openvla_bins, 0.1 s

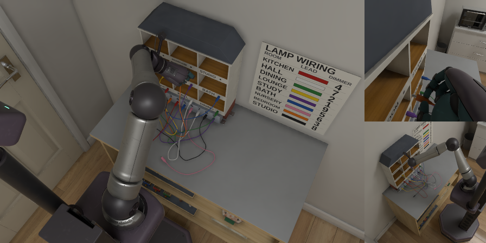R 15 -188 1318, 31 8 95, 85 42 -31, 0, tips 18 35 106, 19 56 108, 6 45 63, -10 43 55, -22 42 51. Base. Camera 1327, -5 -52 -85

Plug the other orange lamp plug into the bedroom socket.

131 126 130 128 127 126 0 128 128 128 128 128 128 128 128 128 128 128 128 128 128 128 128 128 128
